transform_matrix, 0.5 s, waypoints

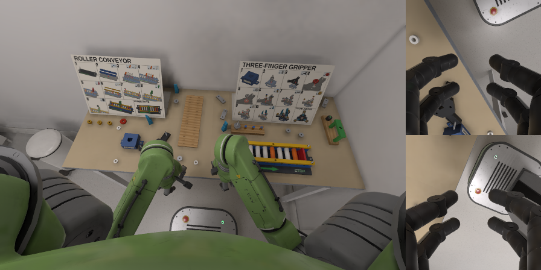R 277 -58 137, -1 -1 -100, -89 -45 1, 33, tips 18 -24 146, 18 25 147, -18 25 146, -18 -25 146. L 247 129 148, 5 0 -100, -88 47 -5, 33, tips 19 24 146, 18 -25 146, -18 -24 146, -18 24 147. Base. Camera 94 6 803, 47 4 -88, 8 -100 0
right matrix: 0.447 -0.895 -0.007 0.277 -0.895 -0.447 -0.011 -0.058 0.006 0.011 -1.000 0.137; gripper: 0.033; thumb: 0.018 -0.024 0.146; index: 0.018 0.025 0.147; middle: -0.018 0.025 0.146; ring: -0.018 -0.025 0.146
left matrix: -0.472 -0.880 0.051 0.247 -0.881 0.472 -0.002 0.129 -0.023 -0.046 -0.999 0.148; gripper: 0.033; thumb: 0.019 0.024 0.146; index: 0.018 -0.025 0.146; middle: -0.018 -0.024 0.146; ring: -0.018 0.024 0.147
base: 0.000 0.000 0.000

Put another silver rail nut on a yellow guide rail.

right matrix: 0.932 -0.362 0.002 0.313 -0.362 -0.932 -0.002 0.013 0.003 0.001 -1.000 0.114
left matrix: -0.350 -0.937 0.003 0.215 -0.937 0.350 -0.002 0.180 0.000 -0.003 -1.000 0.151; gripper: 0.034
